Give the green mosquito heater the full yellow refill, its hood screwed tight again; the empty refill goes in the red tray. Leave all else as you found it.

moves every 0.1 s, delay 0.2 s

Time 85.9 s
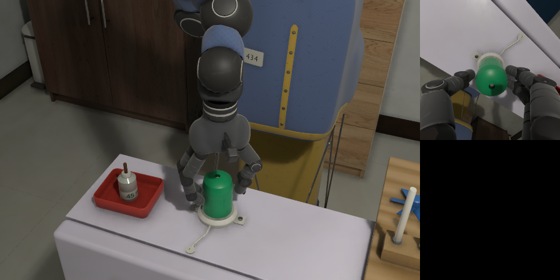C537 R502668437500600500403500477063t500457677i515542678m485542678e465529535

hold
Rt500501500i500499500m500499500
Rt500505500i500495500m500495500
hold
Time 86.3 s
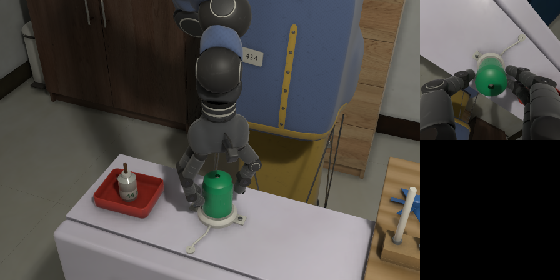C537 R502668437500600500403500476062t500457677i515542678m485542678e465529535

Rt500505500i500495500m500495500
Rt500505500i500494500m500495500
Rt500500499i500499500m500495500
Rt500505499i500496499m500496499
Rt500514496i500489497m500490497
Rt500523494i500483496m500484496
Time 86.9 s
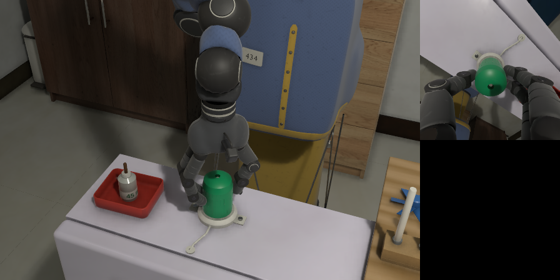C537 R502668437500600500403500476052t500462676i515537678m485536678e465529535

R502498500500506501500t500523494i500482496m500483496e488507494
R502498500500517501500t500523494m500483496e472515488
R501499500500530500500i500481495e454526481
R501499499499542500500e442538474
R501499500500549500500e452537476
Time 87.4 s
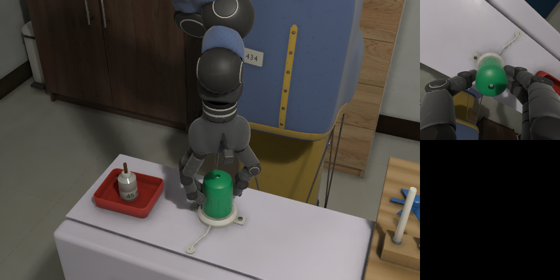C537 R502668437500600500400500493050t500464676i515536678m485536678e459532533

R501499500500550500500
R501499500500550501500
R501499500500551501500
R500499500500550501500
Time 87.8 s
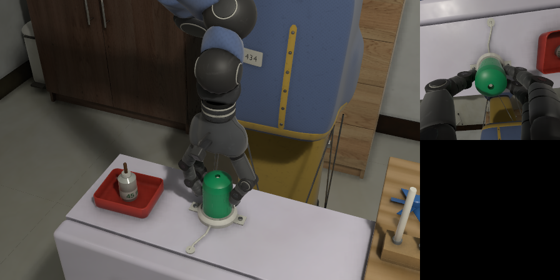C537 R502668436501600500420501561049t500464676i515536678m485535678e440545525

R500499500500550501500e489515490
R500499501501550500500
R500499501501547500500e491514491
R500499501500545501500e495509494
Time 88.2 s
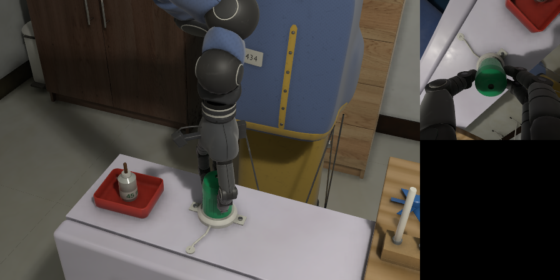C537 R502668436500600499484501599049t500464676i515536678m485535678e434551520

R501499502500544501500e498505496
R500499502500546500500
R500500502501548500500e492513492
R501500502501549500500
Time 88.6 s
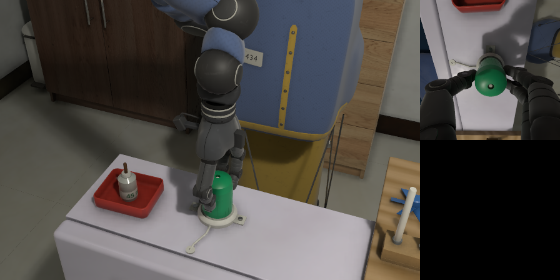C537 R502668436500600499550501586049t500463676i515536678m485535678e431555518

R501500502501549501500
R501499502500548501500e493513492
R501499502500548500500
R502500503500546500500e498505497
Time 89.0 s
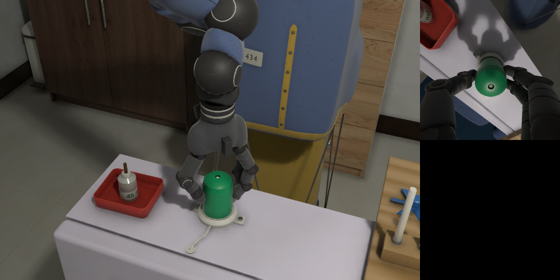C537 R501669436500600500595500530049t500464676i515536678m485535678e427561515

R502500502501540500500e509488506
R502499502501534500500e512483508
R502499502500529500500
R502500502500525500500
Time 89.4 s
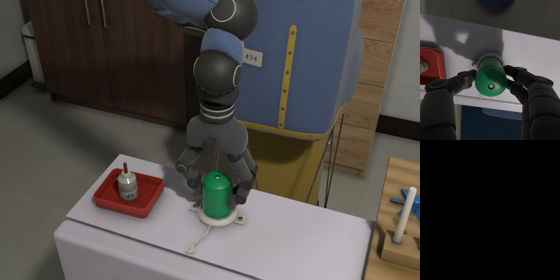C537 R501669436500600500594500467049t500464676i515536678m485535678e427561515

R502499502500522500500e497506497
R502499502500518500500e501500499
R503499502500515500500e505493503
R502499502500511500500e507492503
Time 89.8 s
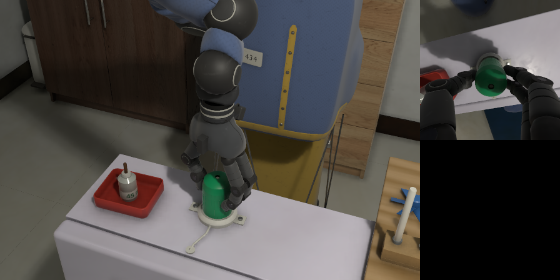C537 R501669436500600500577500436049t500464676i515536678m485535678e427560516

hold
R501499500500503500500
hold
hold
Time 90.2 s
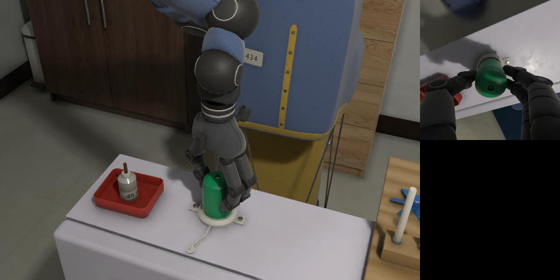C537 R502669437500600500570500428049t500464676i515535678m485536678e429557517

R501499500500509500500
R501499500500516500500
R500499500500517501500i500484496m500481495
R500499499500514501500e499503498
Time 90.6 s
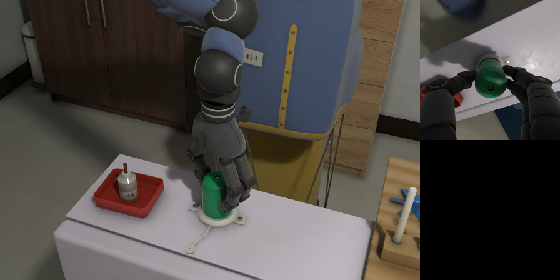C537 R502669437500600500565500424049t500464676i515534678m485537678e429558517

R499499499500510500500
Rt500523493i500487497m500479495
hold
hold
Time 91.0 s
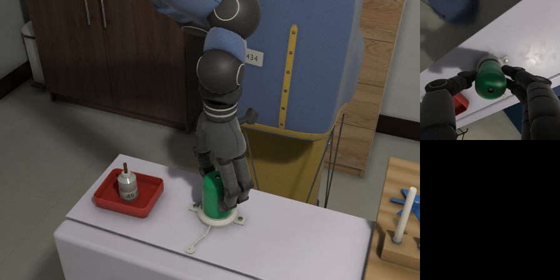C537 R503669437500600500554500416048t500464676i515532678m485537678e428559517

Rt500512497i500494498m500489498
Rt500500501i500499500m500499500
R497499498500503501500t500498500i500501500m500501500
Rt500497500i500502500m500502500
R499499500t500497500i500502500m500504500
R501497501500500500500t500493500i500508500m500508500
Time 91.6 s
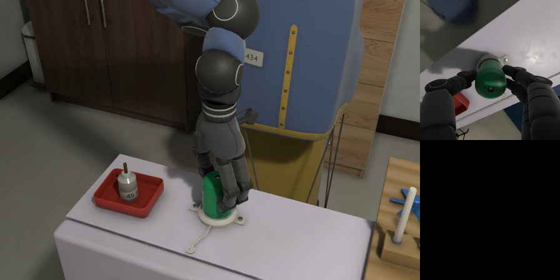C537 R502669437500600500553500415052t500462677i515535678m485539678e428559517

R501489501t500485500i500519499m500515500
R502479501t500484500i500523499m500515500
R502468501499501500500i500514500m500510500e510481512
R502462501i500505500e517469522
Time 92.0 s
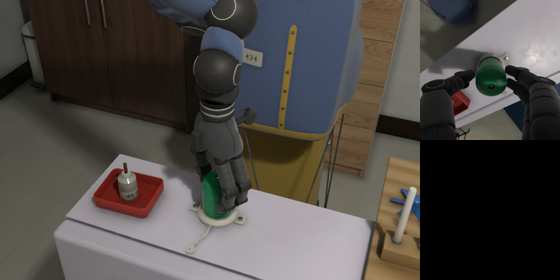C537 R501667437500600500553500415069t500454677i515544678m485546678e428558517

R502461505495499500500i500499500e509471527
R501466509491496501500t500499500
R499474511488494500500
R500481511487493500500
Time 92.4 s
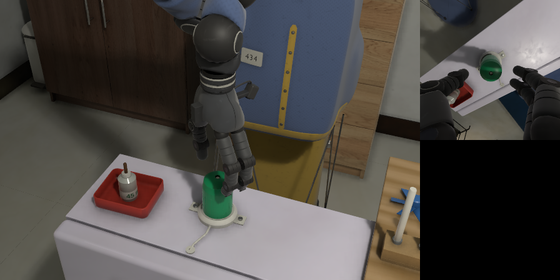C537 R502653437500600497553497415091t500443677i515558678m485556678e433547526

R501484511488493501500e476501522
R502484511489493501500
R502488509491495501500
R501491507493497501500
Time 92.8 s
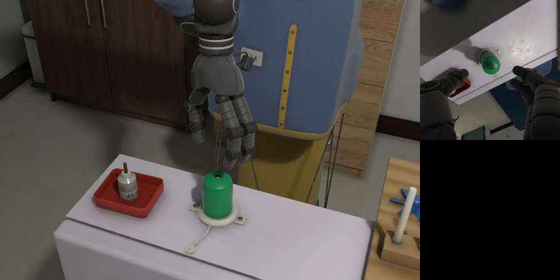C537 R501643442501598479561483423091t500442677i515557678m485556678e424544538

R502495503
hold
hold
hold
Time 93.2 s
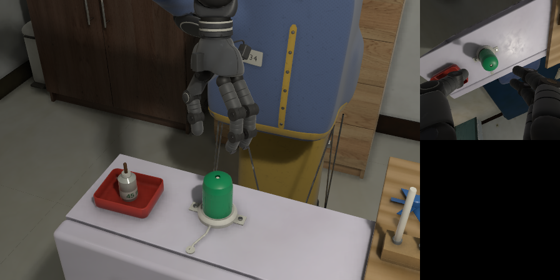C537 R501640444501595469565476428091t500442677i515557678m485556678e420544544

hold
hold
hold
hold
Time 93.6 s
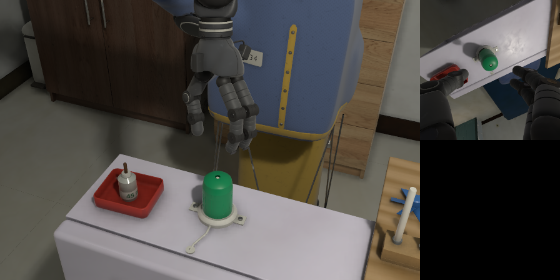C537 R501640444501595469565476428091t500442677i515557678m485556678e420544544

hold
hold
hold
hold
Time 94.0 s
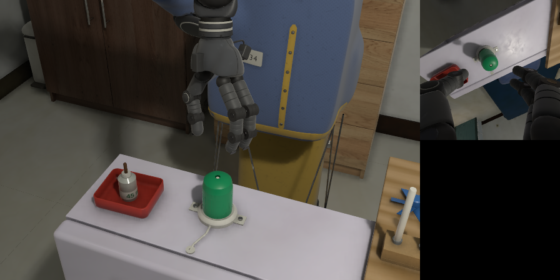C537 R501640444501595469565476428091t500442677i515557678m485556678e420544544

hold
hold
hold
hold
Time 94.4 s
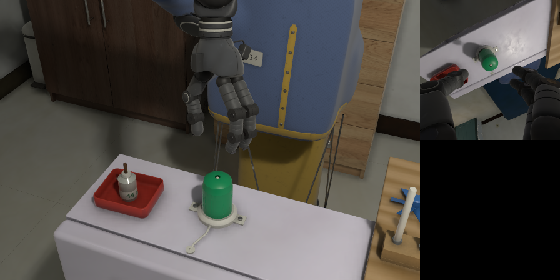C537 R501640444501595469565476428091t500442677i515557678m485556678e419544544

done
